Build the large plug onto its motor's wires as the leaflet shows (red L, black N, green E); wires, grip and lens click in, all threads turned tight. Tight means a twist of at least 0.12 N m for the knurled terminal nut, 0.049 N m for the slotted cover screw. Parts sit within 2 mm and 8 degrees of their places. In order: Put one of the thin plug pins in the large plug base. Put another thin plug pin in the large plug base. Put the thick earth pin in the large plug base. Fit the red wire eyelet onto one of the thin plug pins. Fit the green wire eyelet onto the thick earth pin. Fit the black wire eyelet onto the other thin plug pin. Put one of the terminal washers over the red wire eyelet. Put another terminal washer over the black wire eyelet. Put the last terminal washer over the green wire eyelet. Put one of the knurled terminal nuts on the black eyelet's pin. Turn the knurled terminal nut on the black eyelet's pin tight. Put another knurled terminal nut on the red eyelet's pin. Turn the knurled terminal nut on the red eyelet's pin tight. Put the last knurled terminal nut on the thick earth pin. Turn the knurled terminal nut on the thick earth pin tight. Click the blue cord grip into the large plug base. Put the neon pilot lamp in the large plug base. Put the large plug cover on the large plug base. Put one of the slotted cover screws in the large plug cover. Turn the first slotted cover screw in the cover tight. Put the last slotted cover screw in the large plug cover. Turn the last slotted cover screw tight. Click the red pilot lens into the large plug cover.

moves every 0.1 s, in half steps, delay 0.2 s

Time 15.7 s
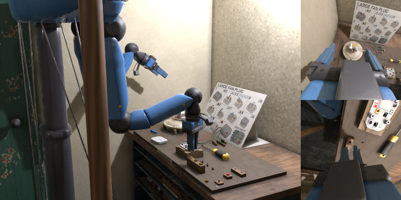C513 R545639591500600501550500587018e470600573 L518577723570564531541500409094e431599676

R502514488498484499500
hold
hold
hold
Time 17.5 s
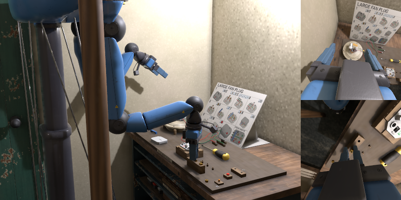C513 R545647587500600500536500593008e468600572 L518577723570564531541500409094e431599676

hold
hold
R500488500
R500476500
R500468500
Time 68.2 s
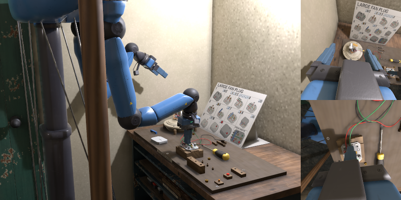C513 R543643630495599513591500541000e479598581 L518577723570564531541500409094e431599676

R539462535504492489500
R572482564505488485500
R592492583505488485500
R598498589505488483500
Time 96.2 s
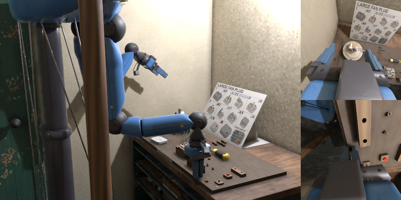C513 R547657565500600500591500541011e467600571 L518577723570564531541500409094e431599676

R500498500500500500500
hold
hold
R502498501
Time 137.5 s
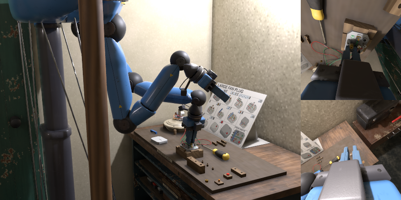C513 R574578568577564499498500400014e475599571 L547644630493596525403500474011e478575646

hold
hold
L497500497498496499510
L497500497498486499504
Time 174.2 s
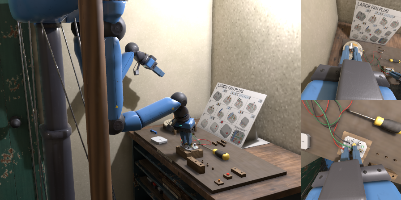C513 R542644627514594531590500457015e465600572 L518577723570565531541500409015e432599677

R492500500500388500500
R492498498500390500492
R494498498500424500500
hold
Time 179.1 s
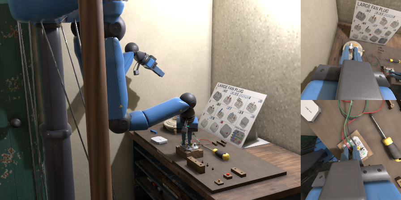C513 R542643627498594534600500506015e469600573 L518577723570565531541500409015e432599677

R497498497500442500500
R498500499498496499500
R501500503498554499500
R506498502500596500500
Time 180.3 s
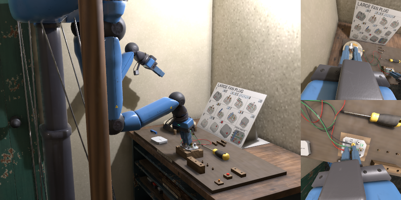C513 R544644626528594519557499418011e462600570 L518577723569565531541500409015e432599677

R499500502500472500500
R497500503500426500500
R494500505500402500500
R492498504500398500500
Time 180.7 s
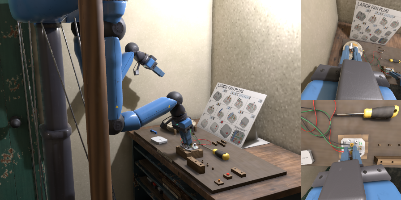C513 R543644626527594521562500422014e462600570 L518577723569565531541500409015e432599677

R492498504500396500500
R493500502500392500500
R492500500500388500500
R490500497500388500500
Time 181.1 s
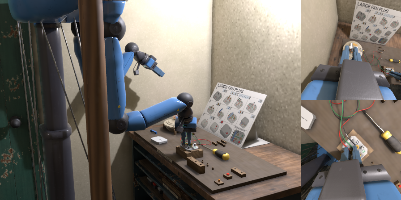C513 R542644627500594534600500499014e470600574 L518577723570565531541500409015e432599677

R492498498500408500492
R496498499500454500500
R500500500500508500500
R504500501498562499500
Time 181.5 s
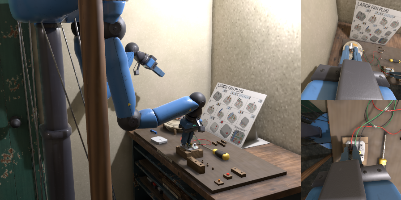C513 R540643627480594528582500558014e479598578 L518577723569565531541500409015e432599677

R506500502498598499500
R508500502500612500500
R508500500502612501500
R507500498500606500500
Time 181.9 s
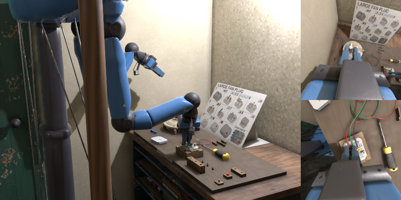C513 R542644627500594534600500499011e470599574 L518577723570565531541500409015e432599677

R508500496500604500500
R506500495500602500500
R506500495502596501510
R503500497502560501503
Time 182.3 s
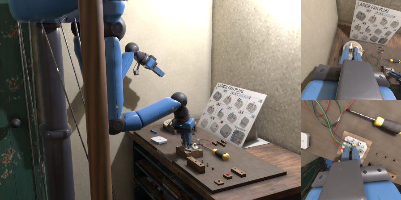C513 R543644626525594523569499427011e462600570 L518577723569565531541500409015e432599677

R500500500500514500500
R499500504500462500500
R496500505502420501500
R492500504502402501500
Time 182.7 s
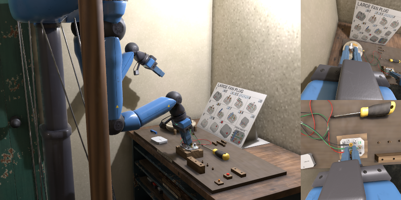C513 R544644626528594519558500419014e462600570 L518577723569565531541500409015e432599677

R492498504500396500500
R493498502500394500500
R491500501500392500500
R492500500500388500500
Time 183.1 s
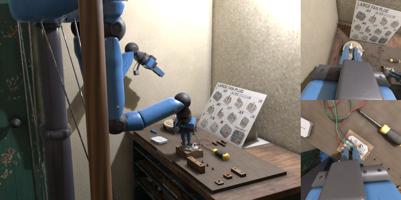C513 R542644627506594534598500483014e468600573 L518577723570565531541500409015e432599677

R492500498500388500500
R494498498500414500492
R496498499
R500500500500520500500
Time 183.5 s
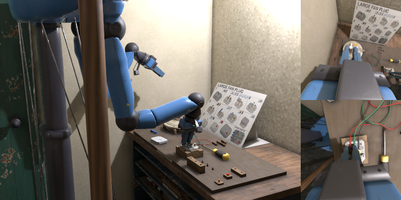C513 R540644627480594528583500556014e479598578 L518577723569565531541500409015e432599677

R504500501498574499500
R506498502499604497500
R508498500501612498500
R509500499502610501500
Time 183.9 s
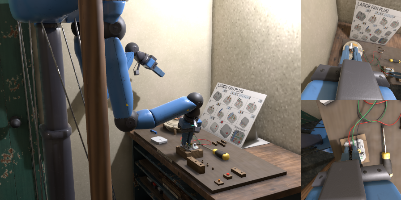C513 R541644627495594533599500516011e472599575 L518577723569565531541500409015e432599677

R507500498502606501500
R507500498500602500500
R506498495500602500500
R504498493500592500500
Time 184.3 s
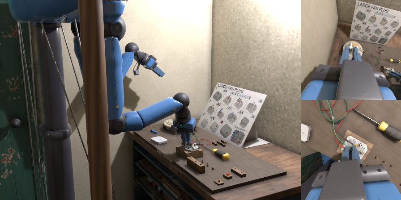C513 R543644627521594527579500439011e463600570 L518577723569565531541500409015e432599677

R503498497502554501500
R500500500502518501500
R500500500
hold
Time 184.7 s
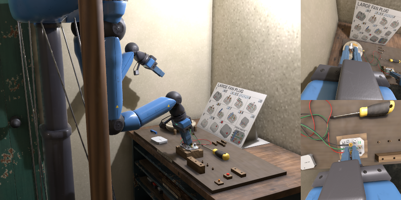C513 R544644626531594516545500411011e462600570 L518577723569565531541500409015e432599677

R500498500500500500510
R500498500500496500503
R499498502500484500500
R497500503500450500500
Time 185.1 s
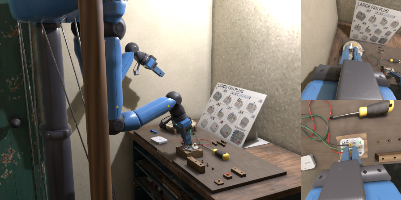C513 R544644626530594516547500412019e462600570 L518577723569565531541500409015e432599677

R494500505500416500500
R492500504500400500500
R492500504500398500500
R493500502500394500500
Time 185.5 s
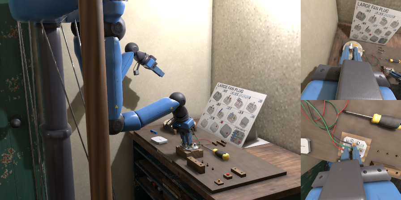C513 R543644627520594528580500441014e463600570 L518577723570565531541500409015e432599677

R491500501500390500500
R492500500500388500500
R492500498500390500492
R494498498500424500500
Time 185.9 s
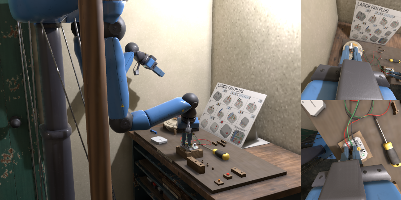C513 R541644627490594533596500529014e474599576 L518577723569565531541500409015e432599677

R496498499500474500500
R500500500498532499500
R506498502498582499500
R508500502501606498500
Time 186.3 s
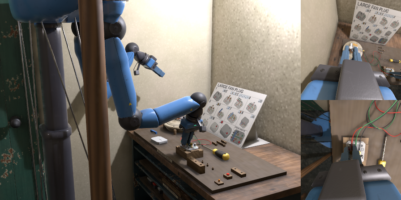C513 R541644627482594529587501549011e478598577 L518578723569565531541500409015e432599677

R508500500501612498500
R509498499500608500500
R508500496500604500500
R508500496500604500500
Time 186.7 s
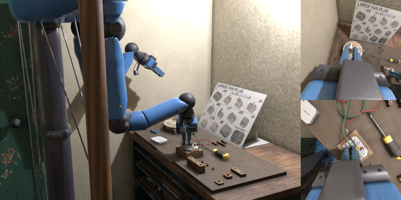C513 R542644627510594532595500470011e466600572 L518577723570565531541500409015e432599677

R506498495502602501500
R504498495502584501510
R501500496500542500503
R500500500500492500500
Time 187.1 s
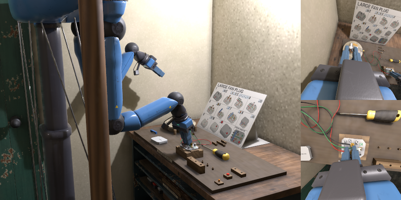C513 R544644626529594517551500414011e462600570 L518577723569565531541500409015e432599677

R497500503502442501500
R494500505501410503500
R492500504500400500500
R492498504500398500500
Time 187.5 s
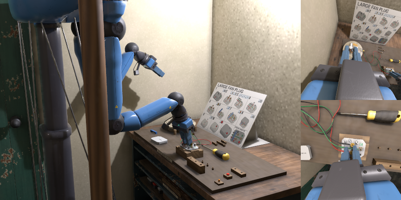C513 R543644627521594526577500436014e463600570 L518577723570565531541500409015e432599677

R491500503500394500500
R491500501500390500500
R492500500500388500500
R492498498500394500493
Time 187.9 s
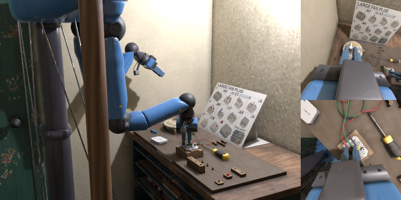C513 R541644627496594534599500512014e472599575 L518577723570565531541500409015e432599677

R495498496500432500500
R499498497500484500500
R502500501499544497500
R505500504499588497500
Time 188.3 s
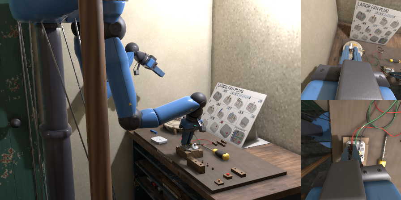C513 R540644627479594528582501558011e480598578 L518578723569565531541500409015e432599677

R508498502500608500500
R508498500502612501500
R509500499500608500500
R508500496500604500500
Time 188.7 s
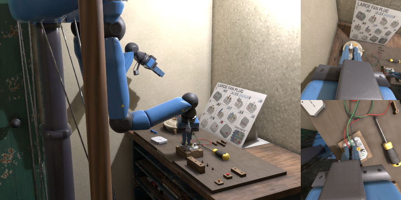C513 R542644627505594534599500486011e468600573 L518577723570565531541500409015e432599677

R508500496500602500500
R506500494500604500500
R504498495502578501510
R501498498502532501503
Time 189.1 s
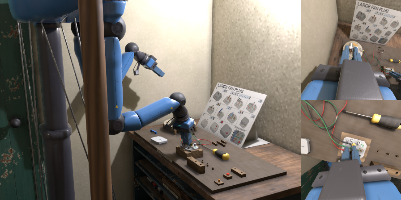C513 R544644626527594520559499420011e462600570 L518577723569565531541500409015e432599677

R499500502500482500500
R497500503500434500500
R492500504500406500500
R492500504500398500500
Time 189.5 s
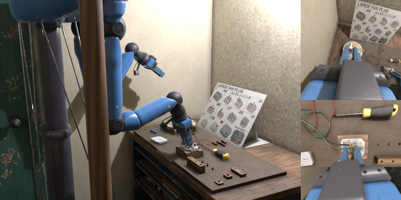C513 R543644626525594522566500425020e462600570 L518577723569565531541500409015e432599677

R492500504500396500500
R492500504500394500500
R491500501500390500500
R490498497500386500500
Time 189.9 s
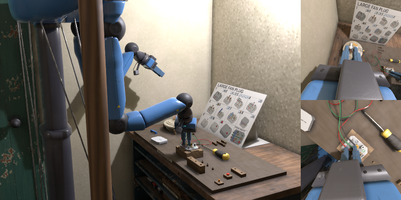C513 R542644627502594534600500495014e469600573 L518577723570565531541500409015e432599677

R493498496500398500492
R496498499500444500500
R498500499500496500500
R502500501498552499500
